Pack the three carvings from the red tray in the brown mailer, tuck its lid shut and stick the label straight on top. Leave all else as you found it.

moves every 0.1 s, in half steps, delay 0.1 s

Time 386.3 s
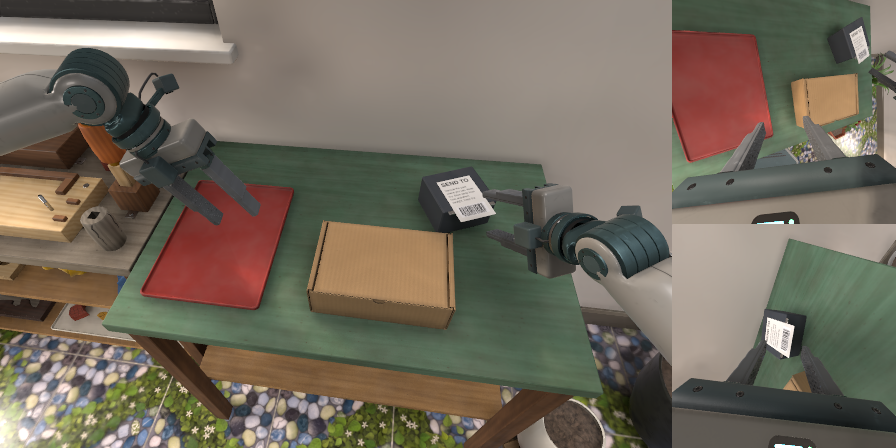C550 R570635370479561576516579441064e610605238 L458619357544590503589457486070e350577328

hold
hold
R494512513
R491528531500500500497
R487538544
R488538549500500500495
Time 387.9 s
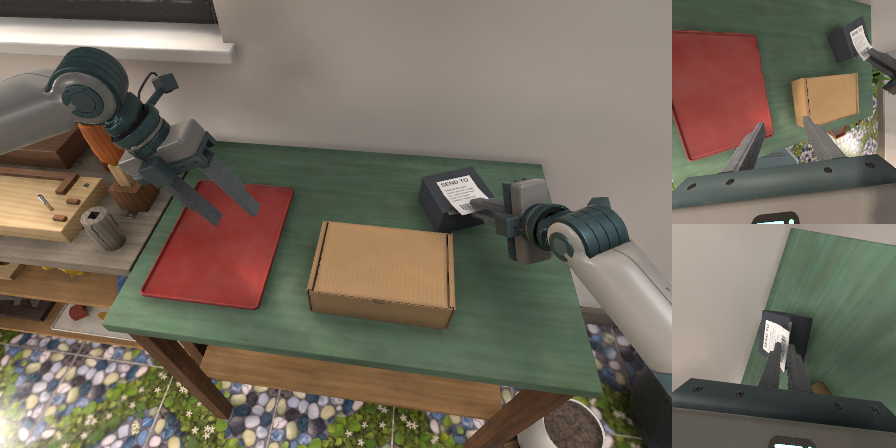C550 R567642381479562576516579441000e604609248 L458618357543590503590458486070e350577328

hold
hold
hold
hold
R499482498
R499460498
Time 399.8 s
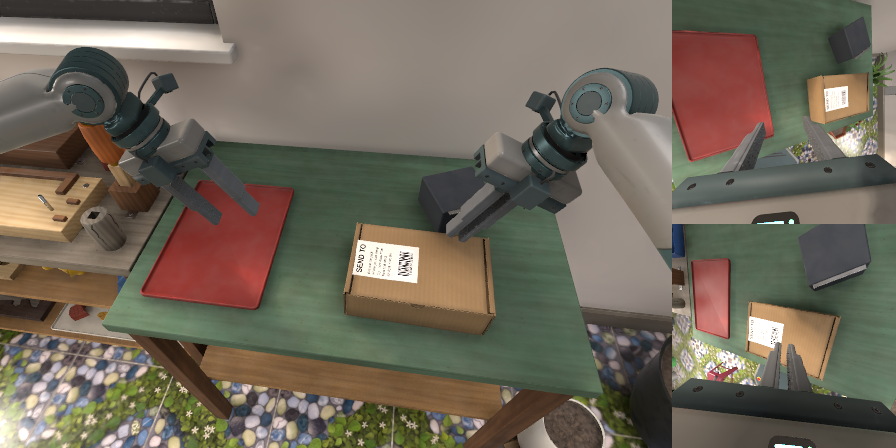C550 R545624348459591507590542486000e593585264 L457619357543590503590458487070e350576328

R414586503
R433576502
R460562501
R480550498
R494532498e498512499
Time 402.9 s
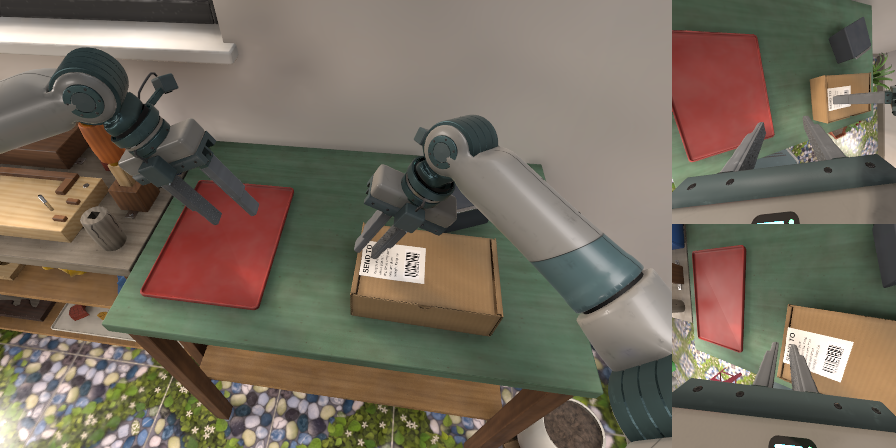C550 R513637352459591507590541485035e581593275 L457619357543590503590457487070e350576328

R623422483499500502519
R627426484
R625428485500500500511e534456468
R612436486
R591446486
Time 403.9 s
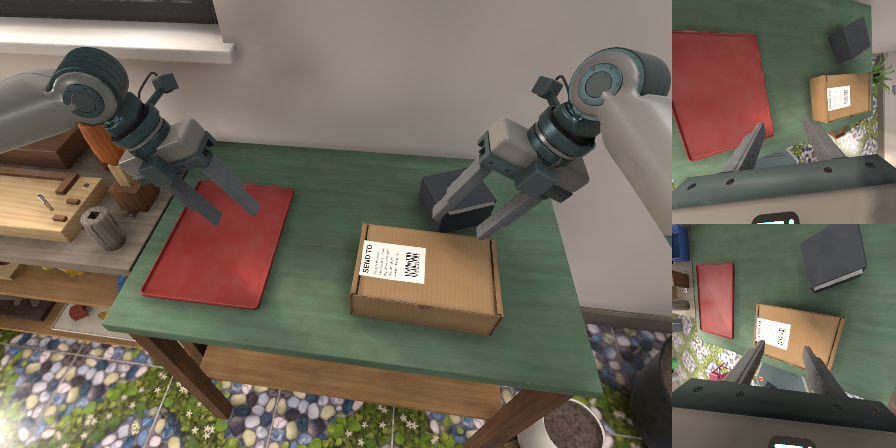C550 R547616349459591507590542485070e593581264 L457619357543590503590458487070e350576328

hold
hold
hold
hold
hold
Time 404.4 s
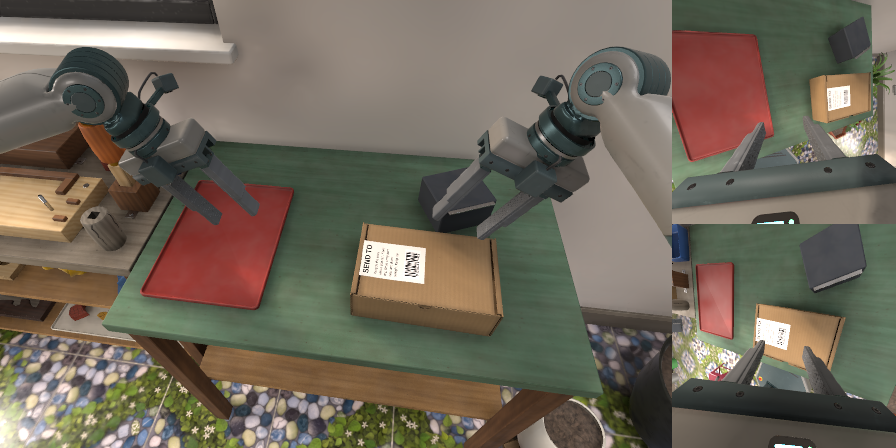C550 R547616349459591507590542485070e593581264 L457619357543590503590458487070e350576328

hold
hold
hold
hold
hold
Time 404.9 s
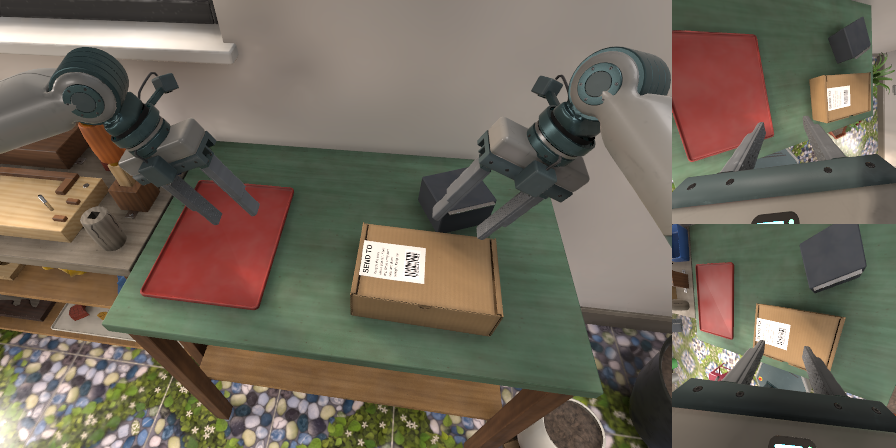C550 R547616349459591507590542485070e593581264 L457619357543590503590458487070e350576328

done
